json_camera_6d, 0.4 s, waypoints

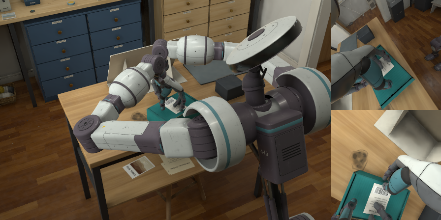R -5 -63 1955, 35 93 1, -37 13 92, 8, tips 20 48 151, 30 76 155, 6 78 154. L 23 -19 1865, -15 85 50, -88 11 -46, 59, tips 22 -21 153, 51 -106 155, 6 -95 154. Base. Camera 2101, -2 -78 -62
{"right": {"position": [-0.005, -0.063, 1.955], "rotation": [-0.860, 0.331, -0.388, -0.367, 0.128, 0.921], "gripper": 0.008, "thumb": [0.020, 0.048, 0.151], "index": [0.030, 0.076, 0.155], "middle": [0.006, 0.078, 0.154]}, "left": {"position": [0.023, -0.019, 1.865], "rotation": [0.450, 0.507, -0.735, -0.880, 0.112, -0.461], "gripper": 0.059, "thumb": [0.022, -0.021, 0.153], "index": [0.051, -0.106, 0.155], "middle": [0.006, -0.095, 0.154]}, "base": [0.000, 0.000, 0.000]}

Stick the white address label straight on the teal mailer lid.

{"right": {"position": [0.002, -0.040, 1.964], "rotation": [-0.857, 0.330, -0.395, -0.369, 0.141, 0.919], "gripper": 0.015, "thumb": [0.027, 0.039, 0.154], "index": [0.030, 0.077, 0.155], "middle": [0.006, 0.074, 0.155]}, "left": {"position": [0.011, -0.025, 1.881], "rotation": [0.523, 0.520, -0.675, -0.833, 0.145, -0.533], "gripper": 0.042, "thumb": [0.022, -0.021, 0.153], "index": [0.022, -0.075, 0.150], "middle": [0.006, -0.097, 0.155]}, "base": [0.000, 0.000, 0.000]}
